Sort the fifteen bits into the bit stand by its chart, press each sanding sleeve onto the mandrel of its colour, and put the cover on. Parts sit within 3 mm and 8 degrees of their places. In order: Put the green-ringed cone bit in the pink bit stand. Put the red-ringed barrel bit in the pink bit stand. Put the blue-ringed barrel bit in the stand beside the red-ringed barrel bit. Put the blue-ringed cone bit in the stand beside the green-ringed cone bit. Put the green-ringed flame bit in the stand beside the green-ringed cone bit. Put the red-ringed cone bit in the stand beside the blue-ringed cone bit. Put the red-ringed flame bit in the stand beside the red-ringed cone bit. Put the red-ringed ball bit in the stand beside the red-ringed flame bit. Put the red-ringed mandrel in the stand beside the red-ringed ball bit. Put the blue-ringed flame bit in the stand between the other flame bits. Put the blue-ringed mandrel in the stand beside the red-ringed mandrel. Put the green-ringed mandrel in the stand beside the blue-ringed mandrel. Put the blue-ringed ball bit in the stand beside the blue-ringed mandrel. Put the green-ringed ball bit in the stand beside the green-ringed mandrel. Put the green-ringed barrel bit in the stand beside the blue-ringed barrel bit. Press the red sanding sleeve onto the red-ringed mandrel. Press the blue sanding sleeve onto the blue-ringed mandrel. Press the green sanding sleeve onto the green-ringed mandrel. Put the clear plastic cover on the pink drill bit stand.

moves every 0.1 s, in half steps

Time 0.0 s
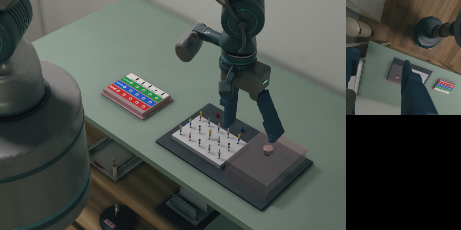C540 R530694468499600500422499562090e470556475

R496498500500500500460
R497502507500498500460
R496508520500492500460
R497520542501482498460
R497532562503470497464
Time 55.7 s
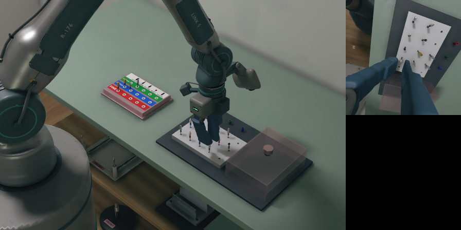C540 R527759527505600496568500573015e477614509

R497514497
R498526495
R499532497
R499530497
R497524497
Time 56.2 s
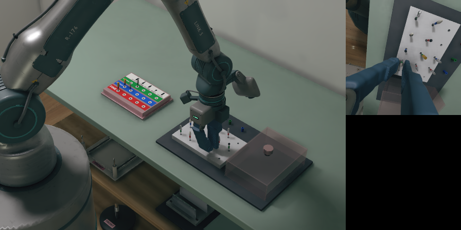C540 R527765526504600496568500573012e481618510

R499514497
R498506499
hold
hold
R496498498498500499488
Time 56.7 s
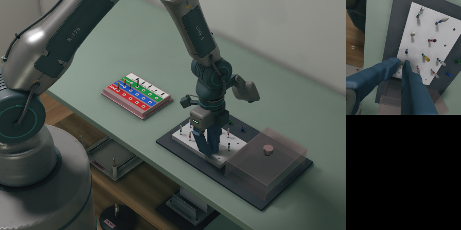C540 R527768526504600496568500573012e482619510

hold
R497498501500500500500
hold
hold
hold
hold
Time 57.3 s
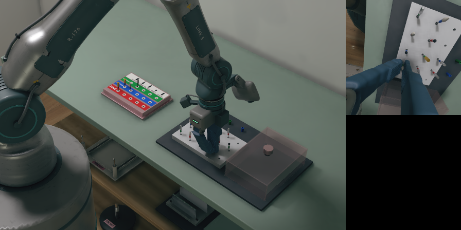C540 R527768526505600496568500573005e482619511

hold
R496486498
R496476498
R498462499
R497452501
R497446501
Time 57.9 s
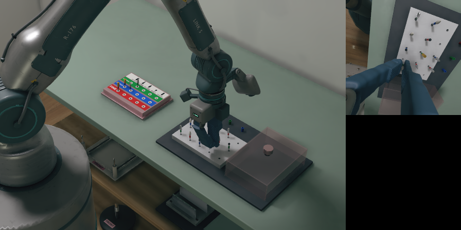C540 R527761526505600496568500573005e478615509

R494448504
R482460521
R468470543
R453484567
R442494581
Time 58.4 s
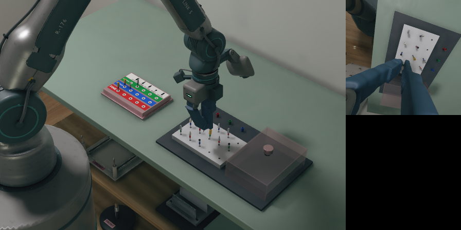C540 R522752534505600495568500573005e470610511

R438498586
R438498586
R438498586
R438500586
R438498586
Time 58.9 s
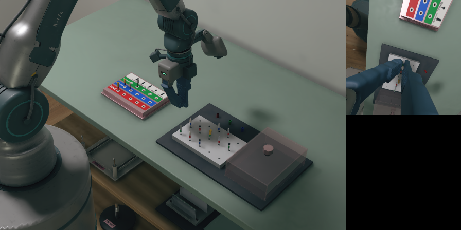C540 R507752557505600495568500573005e462610523

R438498586
R438498586
R438500586
R438500586
R439502583
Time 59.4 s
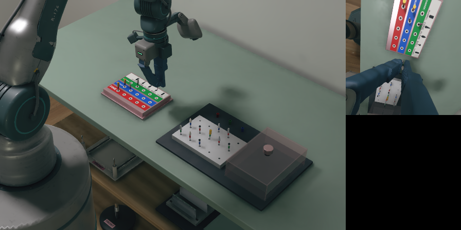C540 R491753579505600495569500573005e454613535

R449504571
R459506558
R472508538
R484508521
R493506506
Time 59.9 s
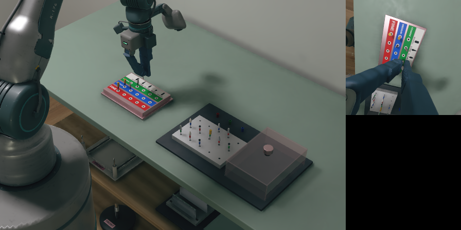C540 R482755593505600495568500573005e449617542

hold
hold
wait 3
R502498496
hold
R502498496
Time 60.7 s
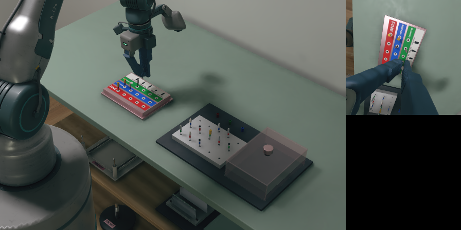C540 R482756593505600495568500573005e450617543

hold
hold
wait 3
R501506498
R501518498
R501532498
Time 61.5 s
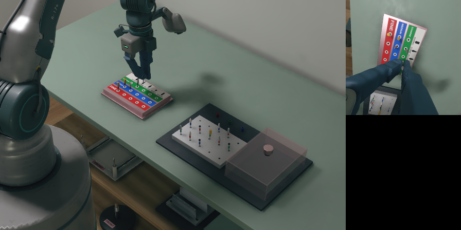C540 R482758593505600495568500573005e450618544

R501536498
R499532497
R499522497
R499514497
R499510497
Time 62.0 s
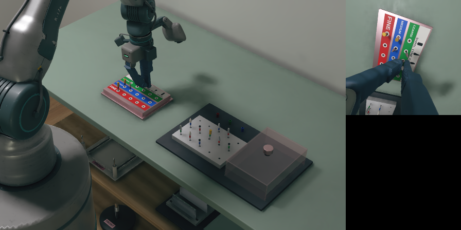C540 R482765593505600495568500573005e452622547

hold
hold
hold
R500504500
R500512500502500501510
R501510498502500501506
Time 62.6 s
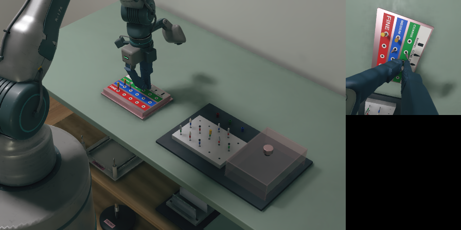C540 R482767593505600495568500573005e453624548

R499502497500500500500
hold
hold
R501498498
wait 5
R499484497
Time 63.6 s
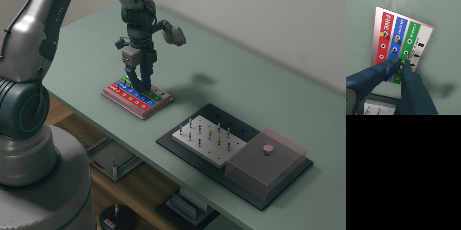C540 R482768593505600495568500573012e453624549

R499468497
R499454497
R502450495500500500503
R519458476501500498500
R543468453
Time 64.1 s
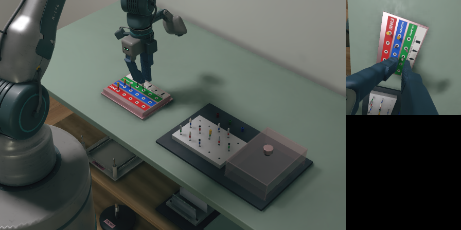C540 R483758591505600496568499573015e451618543

R562482429500500496500
R574492417501500494500
R576498411501500494500
R577496410501500494500
R576496411499500493500
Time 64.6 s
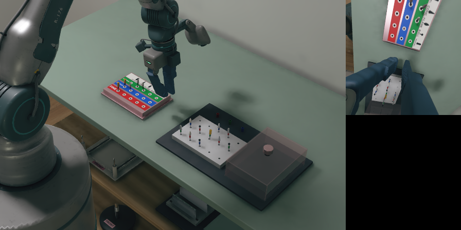C540 R501756571509600497568496573015e459614531

R576496411499500493500
R576496411499498493500
R578496412499498493500
R577498414500500491500
R575500415
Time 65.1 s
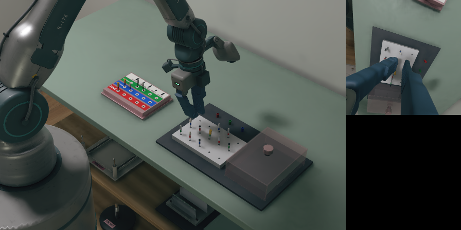C540 R521756548515599497567492573015e469613519

R565502422499500493500
R556504433
R537506455500500496500
R521508477
R509504491499500497500
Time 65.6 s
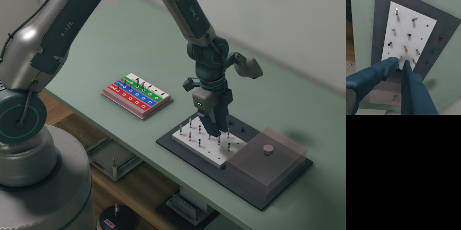C540 R534758534518598498567490573015e476614512

R502500496
hold
R496498500
hold
hold
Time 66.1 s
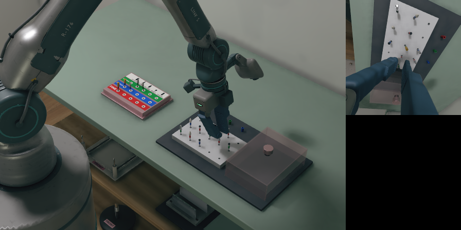C540 R534758534518598497567490573015e476615512

hold
hold
hold
hold
R496498500
R495498502
hold
R497496501
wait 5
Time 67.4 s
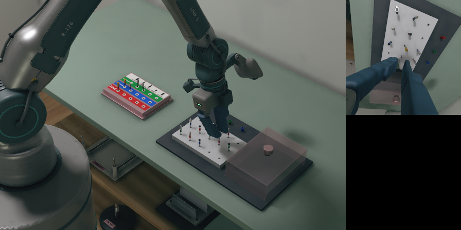C540 R534758534518598497567490573015e476614512

R499506497502500501497
R500516496
R502526495502500501500
R503530497
R503530499
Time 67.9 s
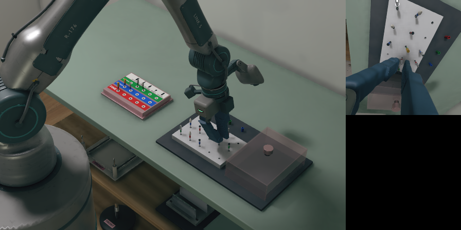C540 R535763533517598498567489573012e480618513

R501522498500500500500
R499514497
R498506499
hold
hold
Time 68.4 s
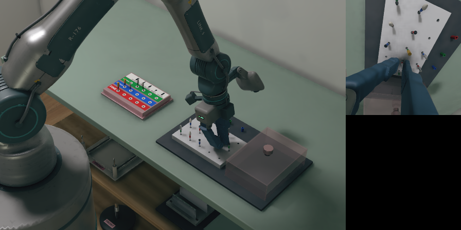C540 R535767533517599498567490573012e482620514

hold
R498498499500500500488
hold
hold
hold
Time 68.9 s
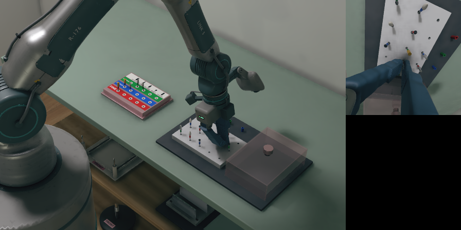C540 R535767533517599498567490573004e482621514

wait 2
R498486499
R498476499
R497460501
R497452501
R497446501
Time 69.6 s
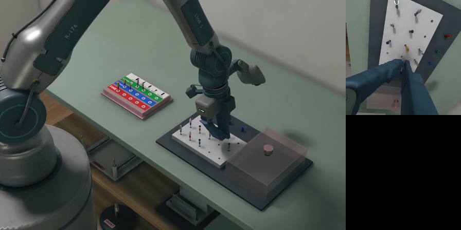C540 R536761533517598498567489573004e478616512

R493450501
R475458517
R453470536
R430484554
R419494565
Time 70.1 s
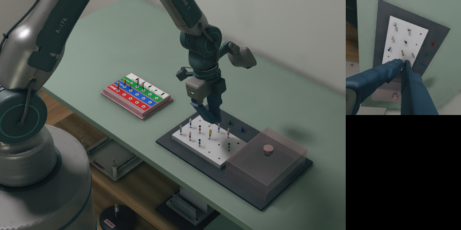C540 R528752540517598498567490573004e469610513

R411498568
R410498570500500500500
R410498570
R410500570
R412500570
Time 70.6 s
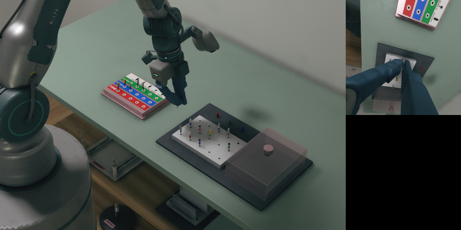C540 R505752558518598497567490573004e457608523

R411500568
R411500568
R411498568
R413500569
R415502568
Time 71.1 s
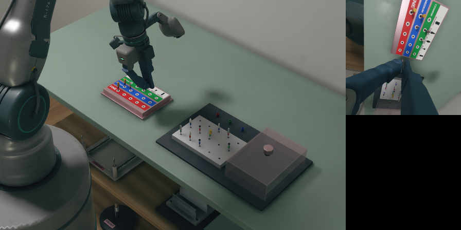C540 R483752576519598497567489573004e445608533

R423504560500498500500
R437506549
R457508533
R477510518
R491508505
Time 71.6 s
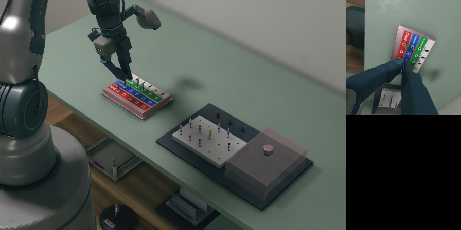C540 R469754587519598497566490574004e438611540

hold
hold
hold
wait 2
R502496496
hold
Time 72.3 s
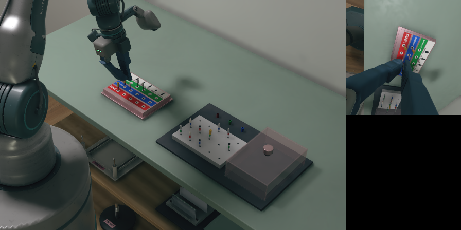C540 R469755588519598497566489574004e438611541

R502498496
hold
hold
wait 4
R502508496
R502520496
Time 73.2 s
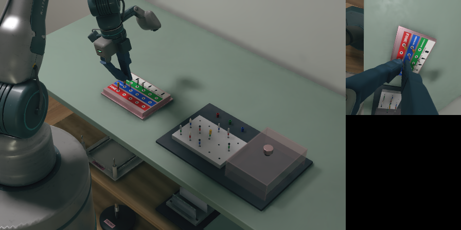C540 R469756587519598497566489574004e439612541

R502532496
R499536497
R499530497
R499522497
R501514498
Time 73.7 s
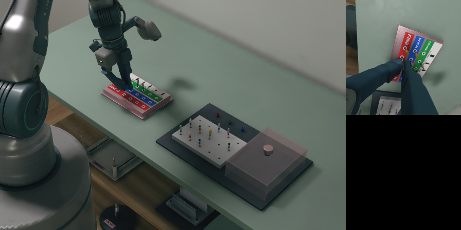C540 R469764587519598497566490574004e441616546

R501512498
hold
hold
hold
R501504498500502500500
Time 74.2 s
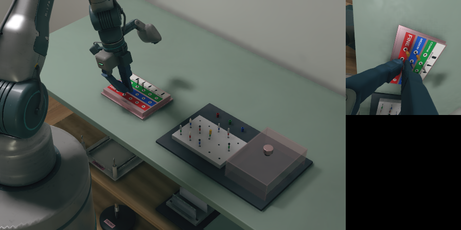C540 R469766587519598497566490574004e441618547

R499512497500502500510
R499510497500500500506
hold
hold
hold
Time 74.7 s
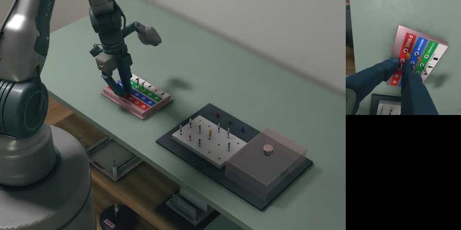C540 R469767587519598497567490574012e442619549

hold
R501498498
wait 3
R499484497
R499468497
R499454497
R502450495502500501503
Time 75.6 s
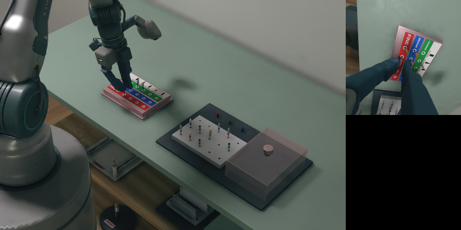C540 R469761587519598497567490574012e440616545

R522458475501500503500
R545470452500502504500
R566484431499502506500
R577492420499500506500
R580496413498500505500
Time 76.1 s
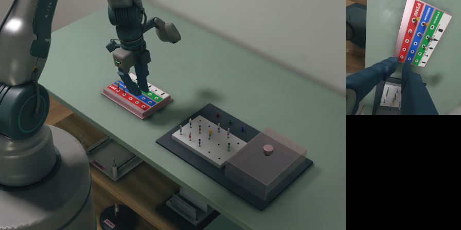C540 R483756572514599497567493574015e447610534

R580498413498500505500
R580498413498502505500
R581498416499502506500
R581496416
R578498417498500504500
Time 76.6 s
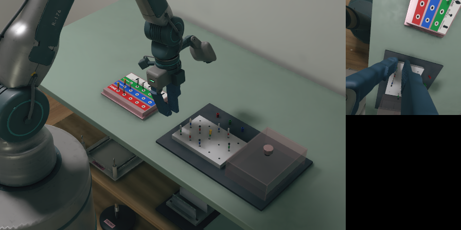C540 R504756551508600497568497573015e461609522

R569502423498500505500
R559506436
R541508457
R522510475498500499500
R507506490
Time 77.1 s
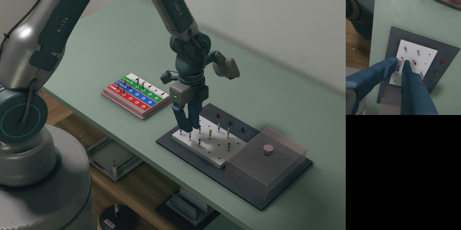C540 R515758538504600496569500573015e470612515

hold
hold
hold
R498498499500500500500
hold
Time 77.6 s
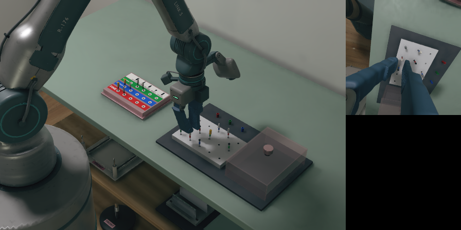C540 R516758538505600496569500573015e471612515

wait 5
R495496502
hold
hold
hold
R498498499
hold
hold
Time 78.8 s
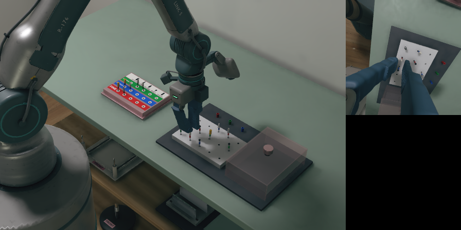C540 R515758538505600496569500573015e470612515

R496506498495500496497
R496514498492500492500
R496526500494500493500
R498532499
R500532496
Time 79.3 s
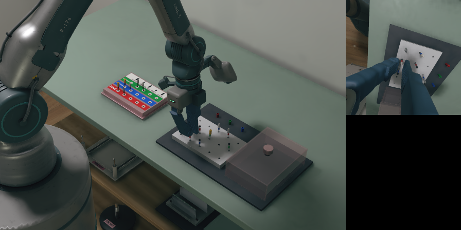C540 R515763538508599492569500573012e472615519

R500524496
R497512497
R497506497
hold
hold
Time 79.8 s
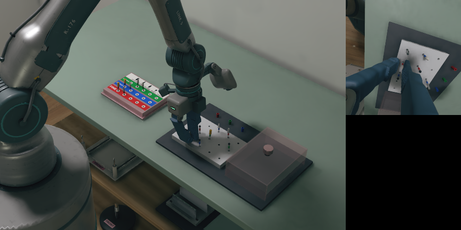C540 R515768538508599492569500573012e475617520

hold
R497498501500500500488
hold
hold
hold
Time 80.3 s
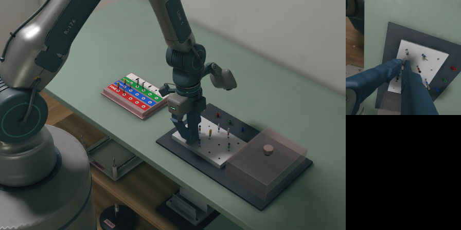C540 R515768538508599492569500573005e475618520

hold
hold
hold
hold
R498488499
R496476500
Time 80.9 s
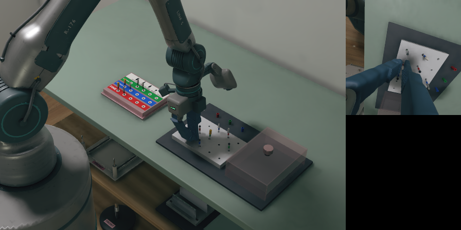C540 R515767538508599492569500573005e475617520

R496460500
R496452498
R498448499
R495450502
R480458522
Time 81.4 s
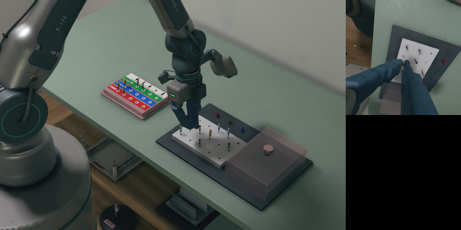C540 R515756538508599492569500573005e468610516

R460470541
R440484561501500503500
R428494573
R423498580503500503500
R421500579
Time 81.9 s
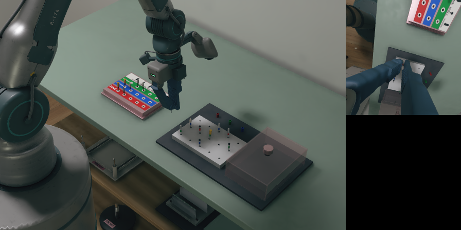C540 R500752553508599492569500573005e458608522

R421500579505500502500
R421500579505500504500
R424500578
R427502577503500503500
R433504567
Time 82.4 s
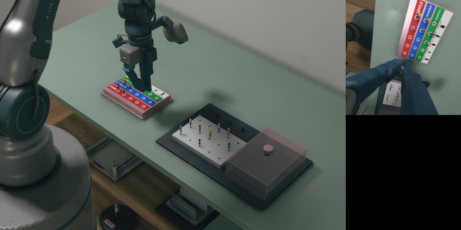C540 R481753574506600494569500573005e449609532

R445506554
R462510536503500503500
R480510520
R492506508
hold
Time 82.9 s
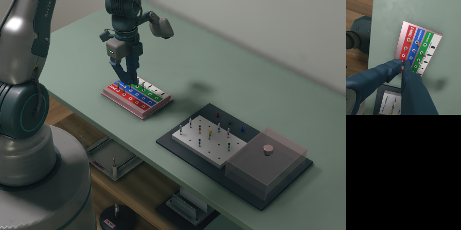C540 R473755583504600495568501573005e445612538

hold
hold
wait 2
R502498496
R502498495
R502498496
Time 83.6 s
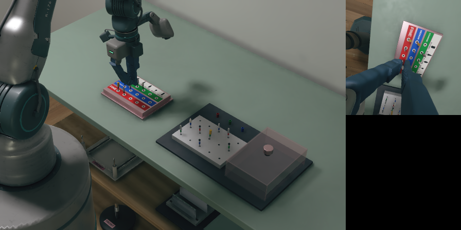C540 R473755582504600495569500573005e445612538

hold
hold
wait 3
R501508498
R503520499
R503532499
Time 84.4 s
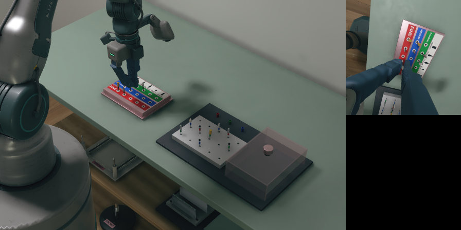C540 R473758583504600495568501573005e446613539

R501536498
R498530499
R499522497
R499514497
R499510497
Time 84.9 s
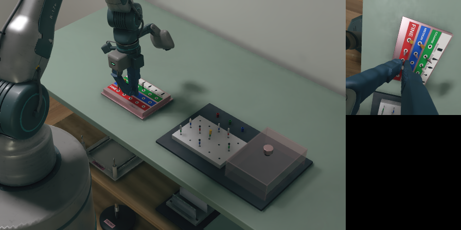C540 R473765583504600495569501573005e449617544

hold
R501500498
R501498498
hold
R499498497501500498500
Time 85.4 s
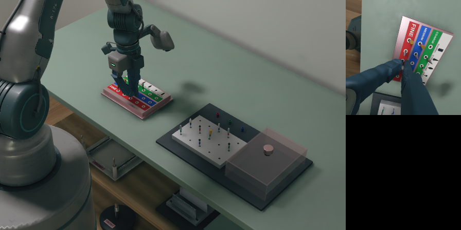C540 R473766583504600495569500573005e449618544

R499506497
R499510497500500500510
R500508500500500500506
R501502498
hold
